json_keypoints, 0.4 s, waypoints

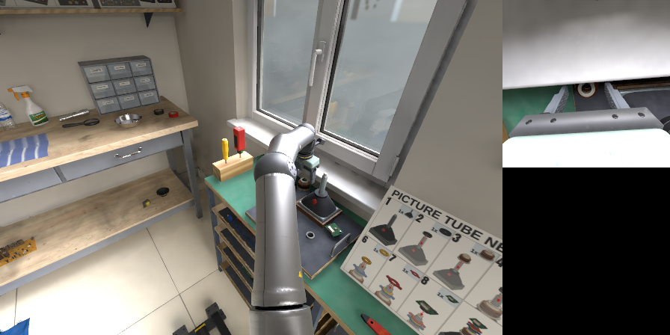R 493 -570 77, 0 -21 -98, -100 0 0, 70. Camera 3 97 680, 65 -50 -57, -61 -80 0
{"arm": {"points": [492.6, -544.9, 194.6, 537.9, -569.7, 77.4, 448.2, -569.8, 77.1]}}

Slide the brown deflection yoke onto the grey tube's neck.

{"arm": {"points": [492.7, -545.0, 160.3, 537.8, -569.7, 42.9, 448.0, -570.0, 42.8]}}
